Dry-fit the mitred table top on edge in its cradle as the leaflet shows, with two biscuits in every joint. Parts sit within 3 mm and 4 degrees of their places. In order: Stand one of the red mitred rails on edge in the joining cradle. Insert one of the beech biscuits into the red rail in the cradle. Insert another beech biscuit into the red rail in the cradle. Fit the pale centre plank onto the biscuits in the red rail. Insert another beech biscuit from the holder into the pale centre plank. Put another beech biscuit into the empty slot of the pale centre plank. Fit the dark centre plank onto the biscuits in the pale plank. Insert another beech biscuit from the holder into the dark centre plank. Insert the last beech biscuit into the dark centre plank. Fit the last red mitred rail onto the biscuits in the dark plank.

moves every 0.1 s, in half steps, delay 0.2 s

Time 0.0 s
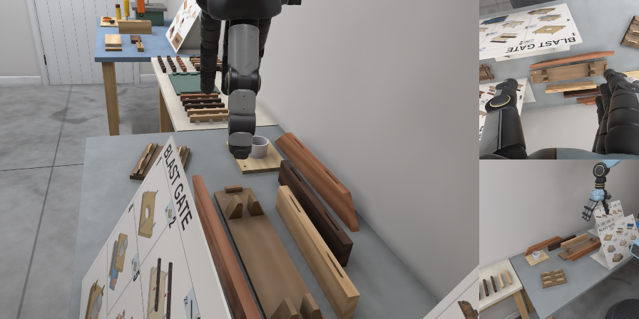C530 R504545357500600500490500600152t500408676i530590678m500590678r470590678e434405298

hold
R503502506500502500500t500503500i500497500m500497500r500497500
R508508517502506498500t500507500i500493500m500493500r500493500
R514516534504512499500t500510500i500490500m500490500r500490500
R518522547505518497500t500510499i500490499m500490499r500490499
R521524553505520497500t500509499i500490499m500490499r500490499
R521526555507522495500t500508500i500490500m500490500r500490500
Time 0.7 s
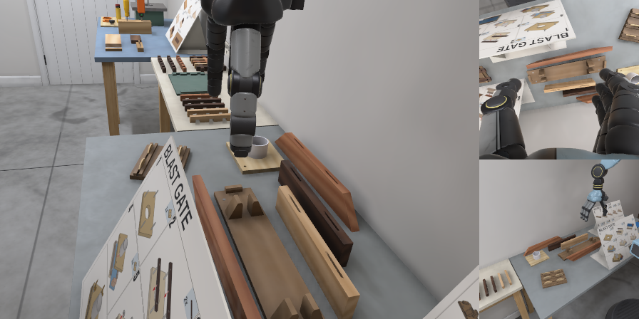C530 R506547362501600502496498600142t500416677i530581679m500581679r470581679e437406299

R521524555507522495500t500507500i500489500m500489500r500489500
R521526553507522495500t500507500i500489500m500489500r500489500
R523524556507520495500t500507500i500489500m500489500r500489500
R521526555507520495500t500507499i500489500m500489500r500489500
R521524555507520495500t500508499i500489500m500489500r500489500
